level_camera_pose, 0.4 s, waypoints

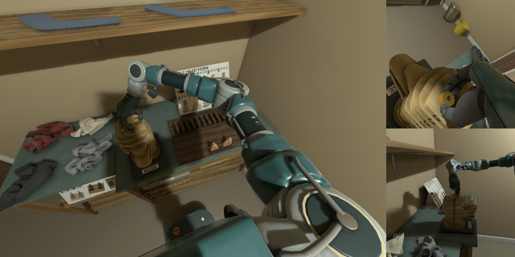R -253 444 356, 0 100 -1, -75 -1 -66, 20, tips 15 29 124, 23 64 124, 6 64 124, -10 40 64, -21 39 58. Base. Head -20 53. Camera 718, 0 80 59, 100 0 0
R437611339500600499425499434020t500500500i500500500m500500500r500500500l500500500 B500500500 E500500

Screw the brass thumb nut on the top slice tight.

R437611339500600500403500474004t503526491i499488496m499488496r500500497l500500497
